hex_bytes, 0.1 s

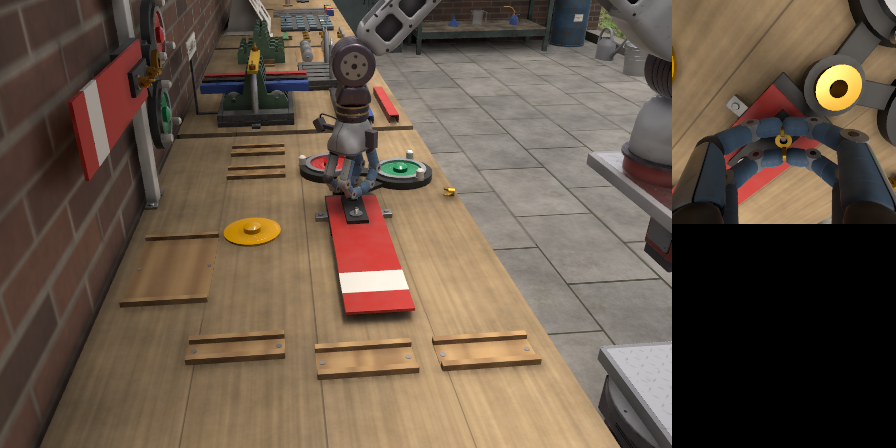R 26 482 1040, 0 100 0, 62 0 79, 0, tips 18 -8 130, 18 7 130, -18 8 130, -18 -8 130. Base. Camera 522, 0 47 88, 100 1 0

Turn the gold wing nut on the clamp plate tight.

8077FB8027FD7F8A9EFFB8007F380A80080C80D80081A80E8007EF80E800800800
